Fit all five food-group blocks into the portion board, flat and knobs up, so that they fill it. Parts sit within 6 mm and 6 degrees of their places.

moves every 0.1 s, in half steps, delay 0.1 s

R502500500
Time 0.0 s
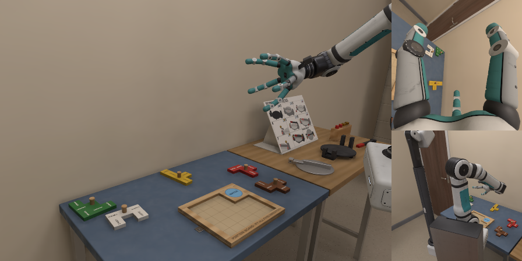C517 R555528483407523473470489595158t500410647i585472647m553573647r447573647l415472647e661458430

B501503500
B504511500
R498498500 B509523500
B513534500
B517543500
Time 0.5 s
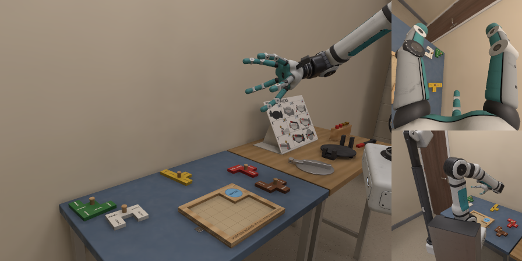C517 R549528477407523473470489595158t500410647i585472647m553573647r447573647l415472647e654458423

B520550501
B522555501
R500500500 B523559500
B524560500
B523559501
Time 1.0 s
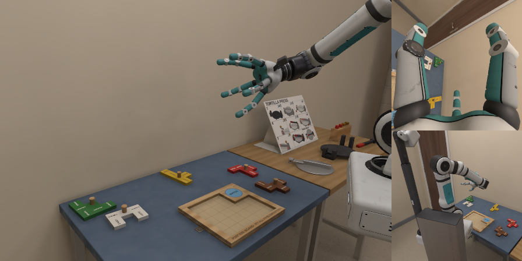C517 R524528455407523472469489595158t500410647i585472647m553573647r447573647l415472647e630458402

B522556501
B520551500
B517543500
B513534500
B509524500
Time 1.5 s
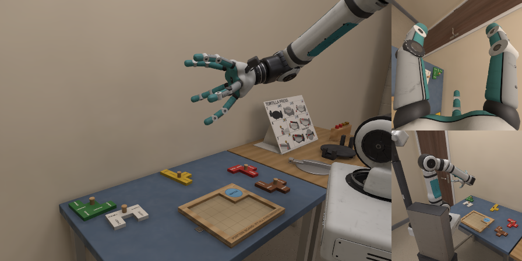C517 R503528436407523472469489595158t500410647i585472647m553573647r447573647l415472647e609458383

B505513500
hold
hold
hold
hold
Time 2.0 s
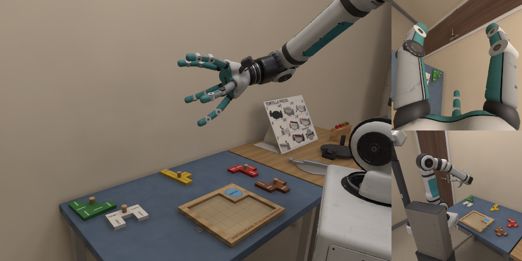C517 R501528434407523472469489595158t500410647i585472647m553573647r447573647l415472647e607458381

hold
hold
hold
hold
R501502508502500500500t500503500i497501500m498497500r502497500l503501500
R500508516506500499500t500507500i493502500m496494500r504494500l507502500
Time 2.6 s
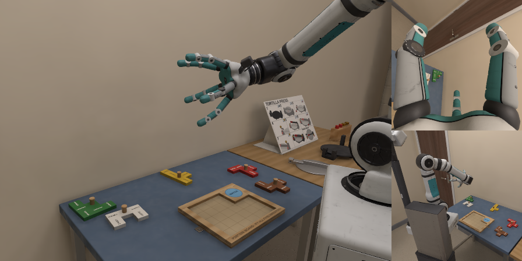C517 R501529434407523472469488594158t500411647i585472647m552572647r448572647l415472647e607458381

R497518536517502494500t500510500i491503500m494492500r506492500l509503500
R495528554525502491500t500511500i490503500m494492500r506492500l510503500
R493536568532500490500t500509500i490503500m494492500r506492500l510503500
R493540574534500488500t500506500i490504500m494491500r506491500l510504500
R492540576534500488500t500505500i490504500m494491500r506491500l510504500
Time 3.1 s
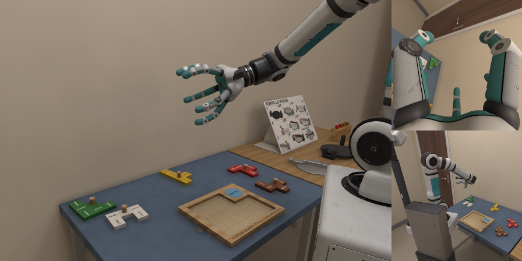C517 R499537449409536480468469589132t500425647i570477647m543560647r457560647l430477647e601458390

R492538576534498486500t500505500i490504500m494491500r506491500l510504500
R492540576534498486500t500506500i490503500m493491500r507491500l510503500
R493540574532496486500t500507500i489503500m493491500r507491500l511503500
R493540574532496484500t500508500i489503500m493491500r507491500l511503500
R493540574530494484500t500509500i489503500m493491500r507491500l511503500
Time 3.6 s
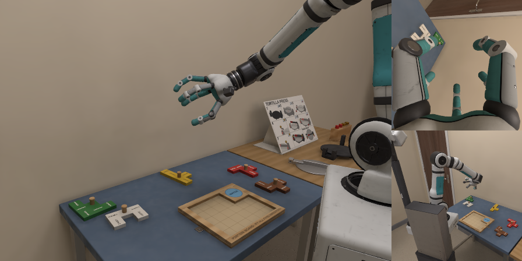C517 R496549470415552490459447574105t500435647i555482647m534547647r466547647l445482647e593460404

R493540574528494483500t500509500i489504500m493491500r507491500l511504500
R493540574529492481500t500509500i489504500m493490500r507490500l511504500
R493540574529492481500t500509500i489504500m493490500r507490500l511504500
R493540574527492481500t500509500i488504500m493490500r507490500l512504500
R493540572525490481500t500510500i488504500m493490500r507490500l512504500
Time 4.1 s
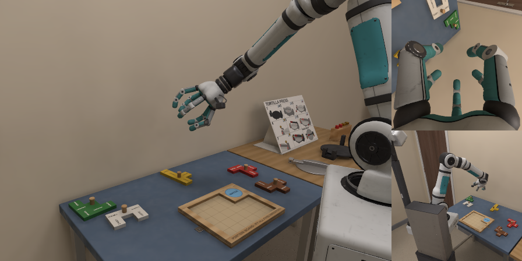C517 R493561491425567499444438555073t500448647i540487647m524533647r476533647l460487647e584465418

R491540571525488481500t500511500i488504500m493490500r507490500l512504500
R491540571523488481500t500512499i488504499m493490499r507490499l512504499
R493542572521488478500t500512499i494502499m496495499r504495499l506502499
R493540572521486480500t500511500i494502500m496495500r504495500l506502500
R493538570519486480500t500511500i496501500m497497500r503497500l504501500
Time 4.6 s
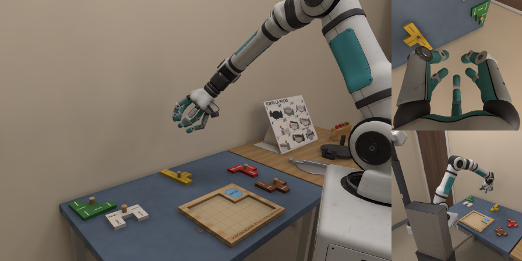C517 R491573511439579505427441533044t500465646i526492647m516522647r484522647l474492647e576474432

R494538564516488482500t500511500m498497500r502497500
R495534556514488484500t500506498i489503496m494491496r506491496l511503496
R496526546510490485500t500501500i499500500m500499500r500499500l501500500
R497520536507492489500t500501500
R499516522507494493500t500505499i495502498m497496498r503496498l505502498
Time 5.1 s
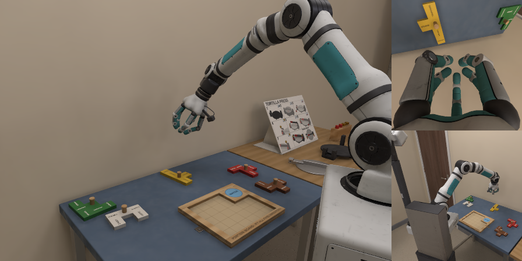C517 R489582526450586508416449518030t500474646i520493646m513517646r487517646l480493646e569484442

R500510514t500513494i484505491m490487491r510487491l516505491
R499504508502500498500t500501501i502500501m501502501r499502501l498500501
Rt500497502i507498503m504506503r496506503l493498503
hold
hold
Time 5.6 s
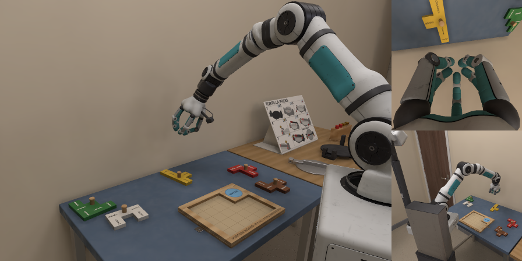C517 R489584528452587509415451516028t500477646i520493646m513518646r487518646l480493646e568486444

hold
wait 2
R502498498500498500500
R502496496
hold
hold
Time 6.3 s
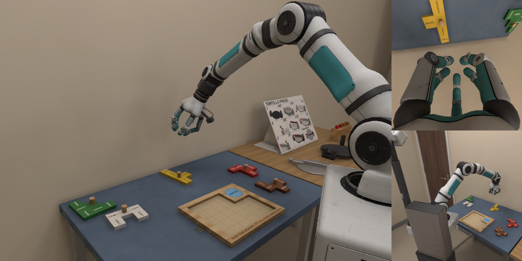C517 R489584528452587509414451516031t500476646i522493647m514519646r486519646l478493647e568486444

R502498498
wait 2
R502504498e500508500
R502516498e500520500
R502530498e498532500
R500540498e498540502
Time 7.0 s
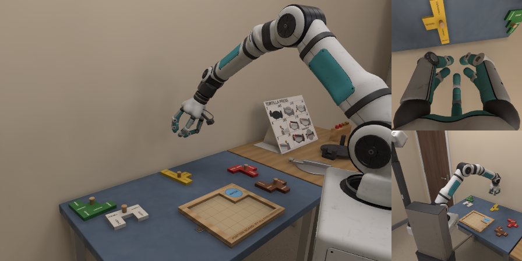C517 R489588528452587509414451516031t500476646i522493647m514519646r486519646l478493647e568490444

R500550498e498544504
R502546498e498542502
R502536498e500538500
R502532498e500538500
R502532498e500538498
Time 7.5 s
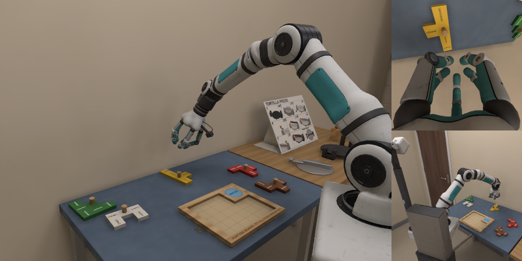C517 R489600528451587509414451516031t500476646i522493647m514519646r486519646l478493647e568501444

R502536498e500540500
R500538498e498540500
R500538498e498540500
R500536498e500540500
R502536498e500540500
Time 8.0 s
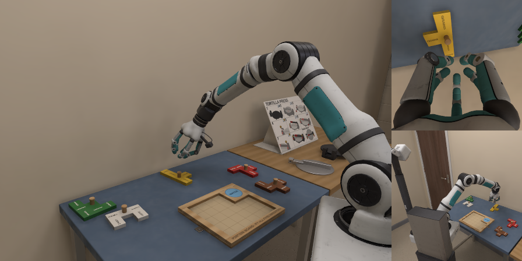C517 R489611528452587509414451516031t500476646i522493647m514519646r486519646l478493647e568512444

R502536498e500540500
R502536498e500540500
R502534498e500540498
R502526498e501538496
R500516498e501526496
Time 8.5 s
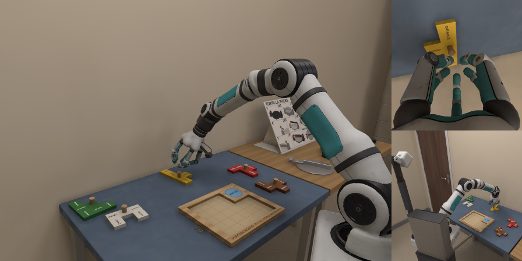C517 R489621528452587509414451516031t500476646i522493647m514519646r486519646l478493647e568523444

hold
hold
hold
R502500498
hold
R502502498
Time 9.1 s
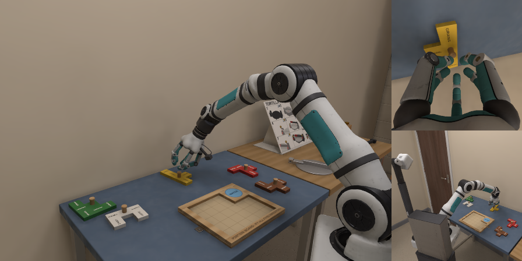C517 R489622528452587509414451516031t500476646i522493647m514519646r486519646l478493647e568524444

R502510498500502500500
R500522498
R500532498
R502534498
R502528498
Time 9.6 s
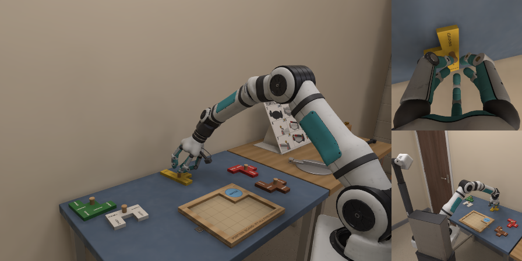C517 R489627528452587509414451517031t500476646i522493647m514519646r486519646l478493647e567526446

R502520498
R500510498
hold
R500500498
hold
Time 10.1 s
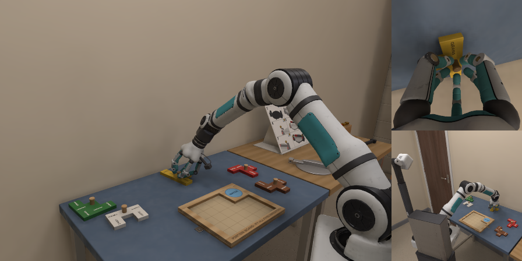C517 R489631528452587509414451516030t500478646i522493647m514519646r486519646l478493647e566527446

hold
Rt500499501
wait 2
R502500498t500501501i497501500m499498500r501498500l503501500
R502502498t500504500i495501500m497496500r503496500l505501500
Rt500504500
Rt500504500i495502500m497496500r503496500l505502500
Rt500504501i495502500m497496500r503496500l505502500
Rt500504501i495502500m497496500r503496500l505502500
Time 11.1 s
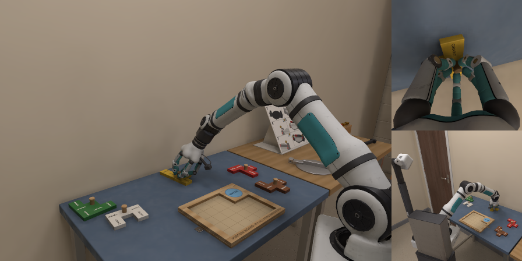C517 R489632528452587509414451516020t500483646i516495647m511515647r489515647l484495647e566527446

R502498498t500505500i495502500m497495500r503495500l505502500
Rt500500499m500500499r500500499
Rt500507496i491503494m493491494r507491494l510503494
Rt500513492i482505488m488484487r512484487l518506488
R500492498t500518490i477507483m484478483r516478483l523507483
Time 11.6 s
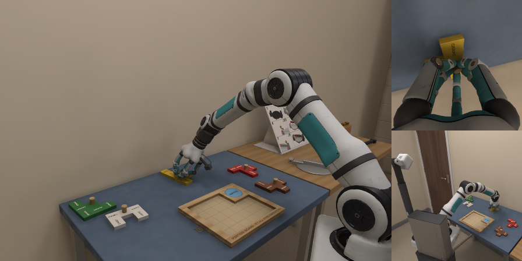C517 R489632528452587509414451516015t500486646i513496647m510513647r490513647l487496647e566527446

R500484498500500498500l522507484
R500472500499500494500m485480484r515480484
R500462500499500490500t500516490
R500458498499500490500m485481485r514481485
R500458498499500490500
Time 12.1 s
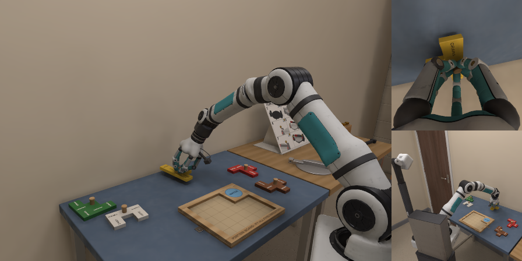C517 R489625528457590508412456517013t500486646i512496646m509512646r491512646l488496646e566525445

R500470498499500492500
R500484498499500496500
R500494498
hold
hold
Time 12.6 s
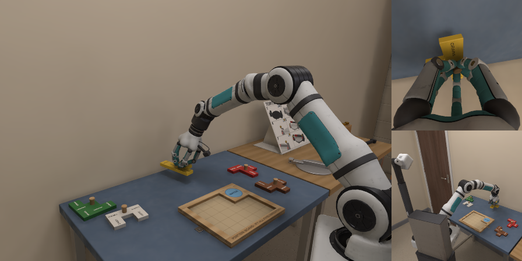C517 R489621528461592508410460517013t500486646i512496646m509512646r491512646l488496646e565525444

R502488498
R502478496500504500500
R509468479502518502500
R515464460502532502500
R523470446504542502500i479508484l522508484
R524480441504550502500
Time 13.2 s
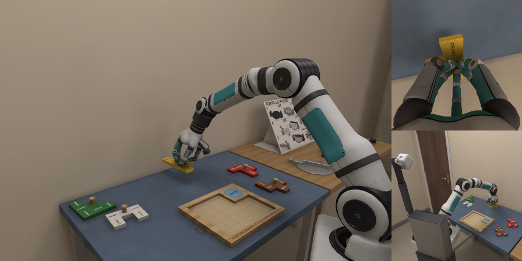C517 R491614523462591515415459532013t500486646i512496646m509512646r491512646l488496646e570515434

R522488438504552502500
R522490440504550502500
R521494446502546500500
R520494450502544500500
R518496454504542501500
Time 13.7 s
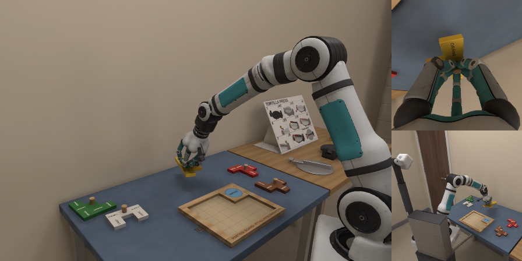C517 R497612508471590534438456565013t500487646i512496646m509512646r491512646l488496646e575505419

R518496454504540501500
R520498452502542500500
R521500448500546500500
R521500444498548500500
R523502443500552500500
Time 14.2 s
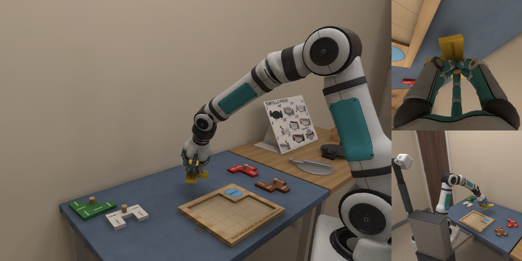C517 R503612495487589544468454583013t500487646i512496646m509512646r491512646l488496646e576502410

R526504441500554500500
R523506443500552500500
R523508446500548500500
R520510450500546500500
R518514454500540500500
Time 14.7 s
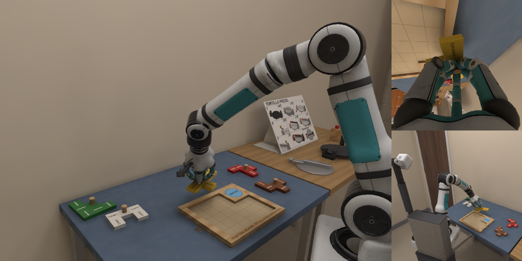C517 R510614479509588546509453588013t500487646i512496646m509512646r491512646l488496646e575501405

R517520462498534500500i479509485m485482485l522509483
R513530477498522500500
R505536491
R502532498500502500500
R502520500
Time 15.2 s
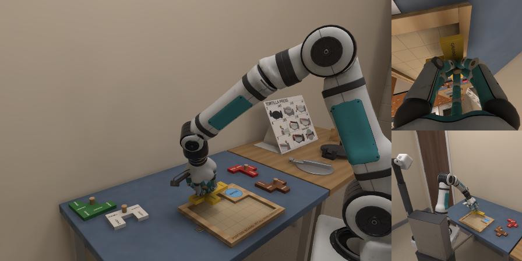C517 R513622472518589543528454584013t500487646i512496646m509513646r491512646l488496646e570503406

R502510500
hold
hold
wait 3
R504500502
hold
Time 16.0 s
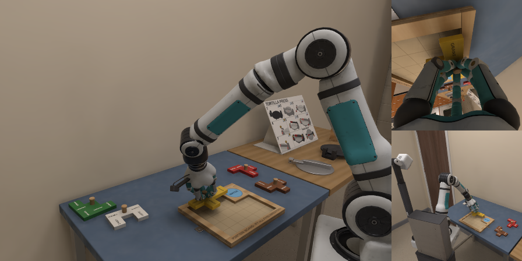C517 R513624472518589543528454584013t500487646i512496646m509513646r491512646l488496646e569503407

hold
hold
R500502500
R500506500
R502510500498498500500
R502510500
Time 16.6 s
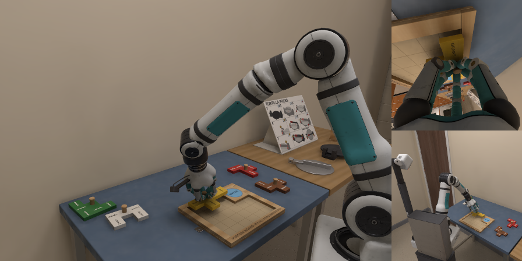C517 R513626473518589543528454584013t500487646i512496646m509513646r491512646l488496646e568504408

R502508500500500500500
R502506500
R500502498
R500500498
R500500498498500502500
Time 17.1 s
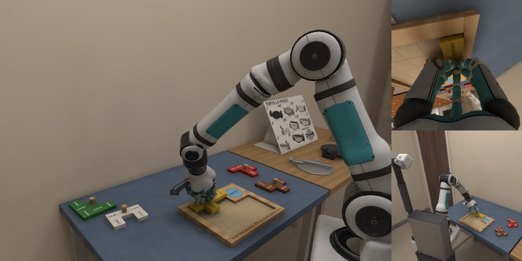C517 R512628472518589542527454585013t500487646i512496646m509513646r491512646l488496646e567505408

R502500500498500504500
R504500501495500505500
R504502501495500507500
R503504504
R503506506498500502500
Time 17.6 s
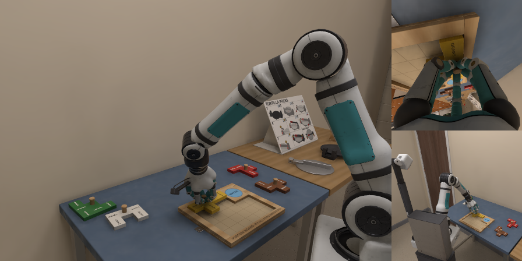C517 R512629472515591539529458586013t500487646i512496646m509513646r491512646l488496646e569504409

R501508504t500515491m486481485r515481485l522510483
R502506500
R502502500
hold
hold
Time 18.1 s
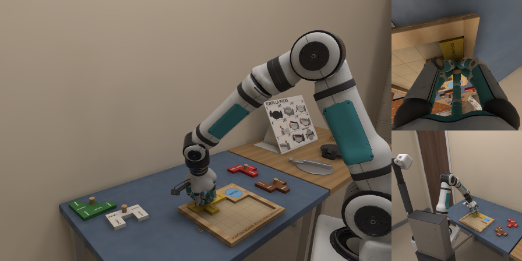C517 R512630473514591539529459586016t500485646i513496647m510513647r490514647l486496647e568505409

Rt500508496i489505493m492490493r508490493l512505492
R502498500t500499500i499500500m500499500r500499500l501500500
Ri501500500m500501500r500501500l499500500
hold
Rt500500499i500500499m500500499r500500499l500500499
R502498500t500499499i501500499m500500499r500500499l499500499
Rt500495499i505498499m503503499r497503499l495499499
R502494500t500494501i506498500m503504500r497504500l494498500
R502488500t500495501
R502482500i503499501m501501501r499501501
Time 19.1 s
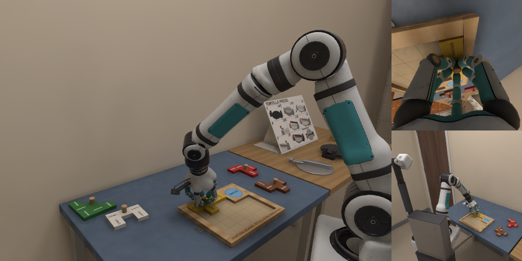C517 R512629473514591539529459586027t500479646i519494646m513518646r487518646l481494646e568504409

R502470500l499499500
R502460500
R504466501
R502480500
R502492500
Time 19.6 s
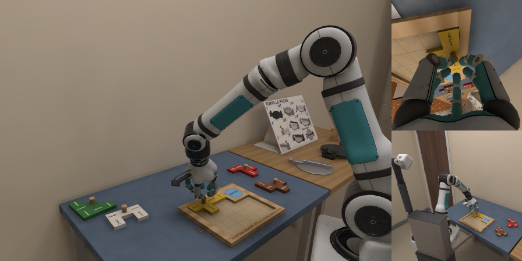C517 R512622473514591539529459586027t500479646i520494646m513517647r487517647l480493646e572502407

R502496500
hold
hold
R496492499500498500500t500498500i502499500m501501499r499501499l498500500
R482484500500496500500l498499500
R452478500502488500500m501502500r499502500
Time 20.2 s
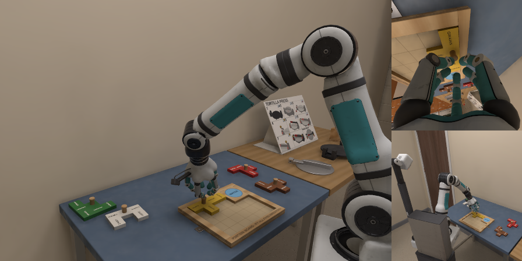C517 R511620473514591539528459587028t500478646i521493646m513517646r487518646l479493646e572502406

R419478500502480500500
R395482499502476500500
R383486499504472501500
R379490499504470501500
R379492497504470501500
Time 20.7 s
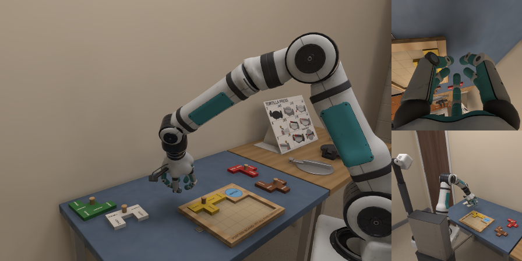C517 R485616473506590543510456590031t500477647i522493646m514519647r486519647l478492646e559509408

R377496498504470502500
R377498498504470502500
R379500499504470502500
R381500501504470502500
R383504501504470502500
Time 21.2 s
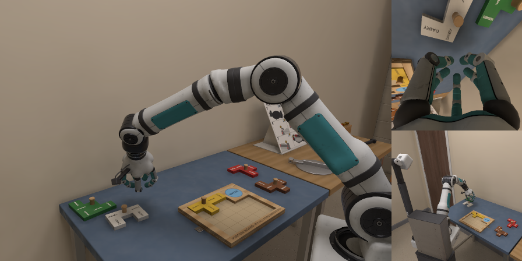C517 R451616471494589546485454587031t500477647i522493646m514519647r486519647l478492646e542523410

R387506500503472504500
R399508499503474504500
R417510502501478504500
R437510502502484502500
R453510502502488502500
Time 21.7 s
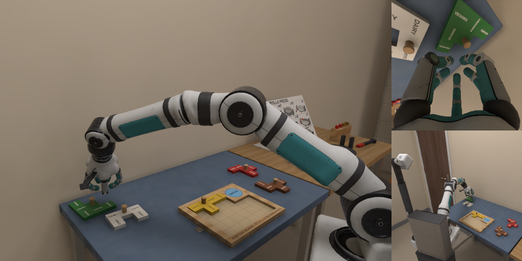C517 R423618471482588545466452581031t500477647i522493646m514519647r486519647l478492646e528541412

R469510502502490502500
R482510502502494502500
R492508501
R498504500500498502500
R502500500
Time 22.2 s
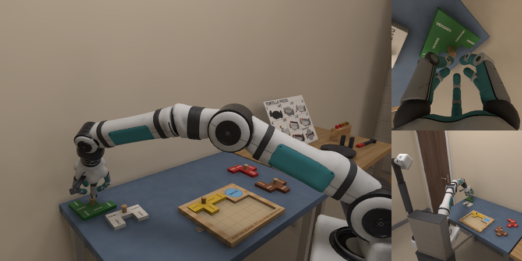C517 R416621471479587544462451578031t500477647i522493646m514519647r486519647l478492646e525547413

hold
hold
hold
R504508502
R504518502
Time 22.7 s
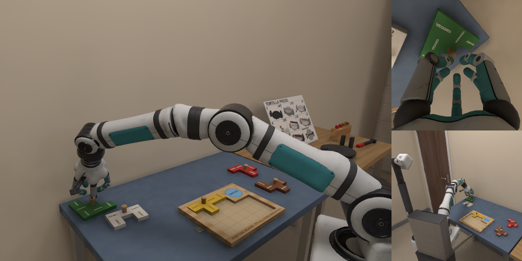C517 R416622471478587544462451578031t500477647i522493646m514519647r486519647l478492646e525547413

R502530500
R502534500
R504530501
R504522501
R504512501
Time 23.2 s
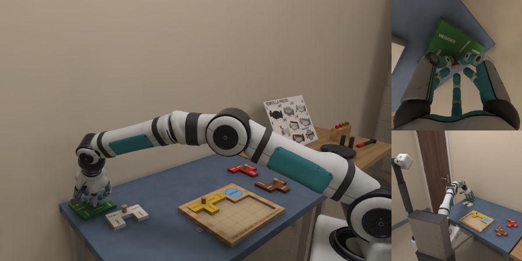C517 R416630471478587544462451578031t500477647i522493646m514519647r486519647l478492646e524550413

R502506500
hold
hold
Rt500499501
Rt500498501
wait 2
R504500501t500503500i497501500m498497500r502497500l503501500
R504502501t500504500i496502500m497496500r503496500l504502500
Rm497496500r503496500
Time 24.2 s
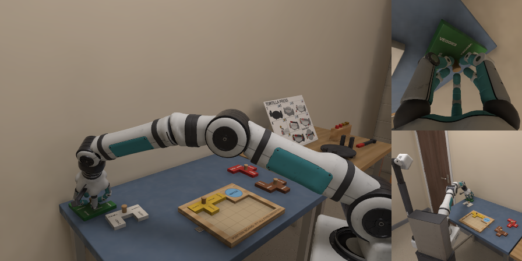C517 R416631471478587544462451578028t500479646i521493646m513518647r487518647l479493646e524550413

Rt500504501i495502500m497496500r503495500l504502500
Rt500504501i495501500m497496500r503495500l504501500
R504498501t500504500i495501500m497496500r503495500l504501500
Rt500499500i495501500m499499499r501499499l505501500
Ri495502500l505501500
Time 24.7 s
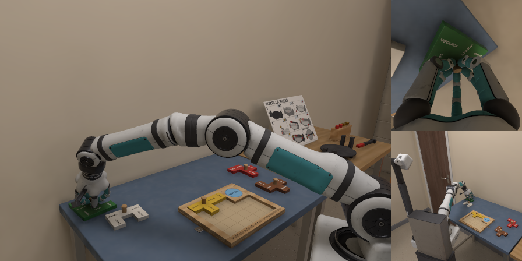C517 R416632471478587544462451578017t500484647i515495647m510514648r490513648l484495647e524550413

Ri500500499l505502500
Rt500504498i494502497m496494497r504494497l504502497
R502492500t500511495i486505491m490486492r510486492l512505492
R502484500498500498500t500515492i478507486m486481487r514481487l519507486
R502472500494500497500t500512494i483506489m489485490r511485490l516506490
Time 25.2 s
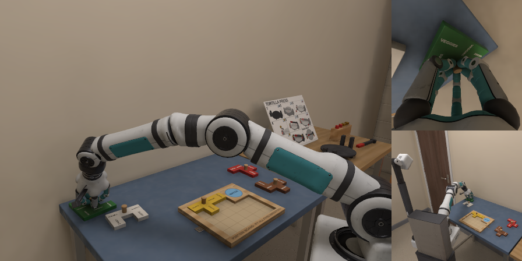C517 R416631471478587544462451578015t500485646i513495647m509513647r491512647l487495646e524550413

R502462502490500497500l515506490
R504456502490500497500t500512493i482507488m489486490r511486489l516506489
R504460502491500495500t500514492i480508486m488484488r513484488l518507487
R504470502492500497500t500516491i478508485m487482487r514482486l520508486
R502484502t500516490i477509483m486481485r515482485l521508484
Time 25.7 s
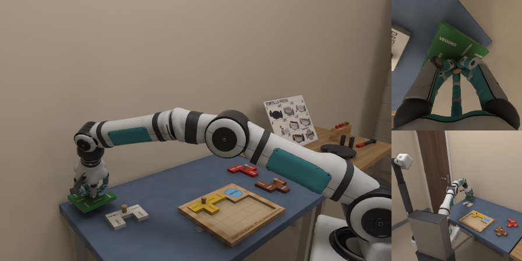C517 R416622471482591537460459582013t500485646i513495647m509512646r491511646l488495646e523553415

R502490500498500500500
Rr514481485l521508485
hold
hold
R504488501
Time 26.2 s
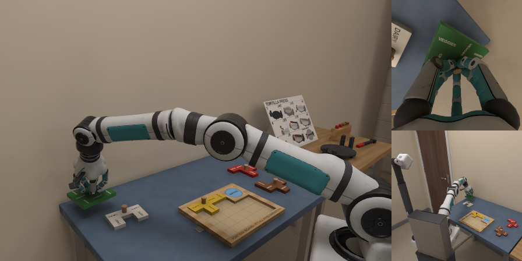C517 R416621471482592536460460582013t500486646i513495646m509512646r492512646l488496646e523553415

R506478501
R518472500500496500500
R532474500500492500500
R546478500500488500500
R558484501500484500500
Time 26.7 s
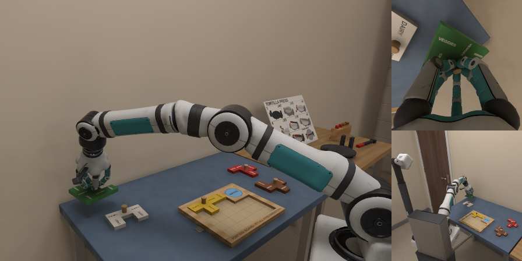C517 R420616471481592535456460581013t500486646i513495646m509512646r492511646l488496646e529541415

R568488501500480500500
R575488499500480498500
R583488500498478498500
R591490499498474498500
R603492501500470498500
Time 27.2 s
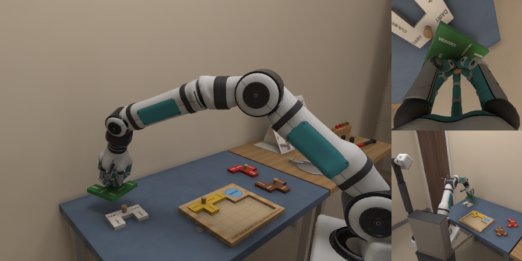C517 R439613471475592531441460570013t500486646i513495646m509512646r492511646l488496646e546520413

R611492500500468498500
R619492501498466498500
R623494502498466498500
R625496502500464498500
R625496500500464498500
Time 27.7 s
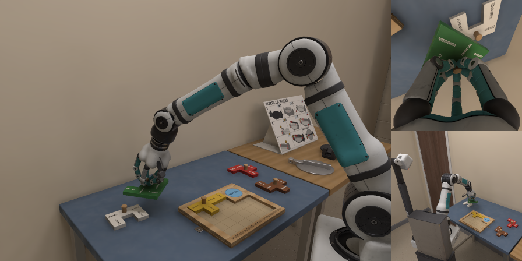C517 R470612471467592522422460548013t500486646i513495646m509512646r492512646l488496646e569504410

R623498500500464498500
R621498501498464498500
R621500501498462498500
R623500500500462498500
R623502500500462498500
